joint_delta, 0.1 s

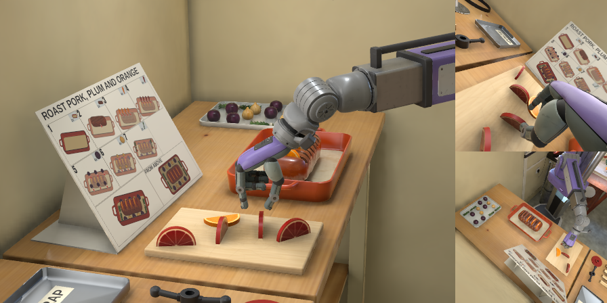R joints -56 86 87 -21 -54 36, 460 533 71, 0 0 -100, 89 46 0, 13, tips 15 25 122, 15 70 123, 6 36 86, -9 31 78, -18 32 70. Torso joints 672. Base. Camera -222 1684 648, 51 -79 -33, -84 -54 -2

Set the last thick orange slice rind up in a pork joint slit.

R547509522587527342501t500498500i500502500m500500500r500500499l500500500 B500500500
